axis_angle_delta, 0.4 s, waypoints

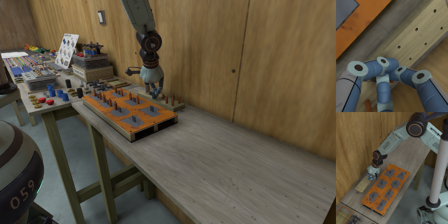R 297 511 8, 0 40 -92, 52 79 34, 5, tips 0 2 141, -14 6 139, -8 -12 145. Base. Camera 343 -292 289, 2 91 -42, 100 -3 -2

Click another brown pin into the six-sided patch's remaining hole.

position: 0.2 -0.2 2.8; rotation: -0.93 -0.12 0.34 4.0; gripper: 0.0; thumb: 0.0 -1.0 0.2; index: 1.7 0.3 0.7; middle: -0.2 1.3 0.4
base: 0.0 0.0 0.0
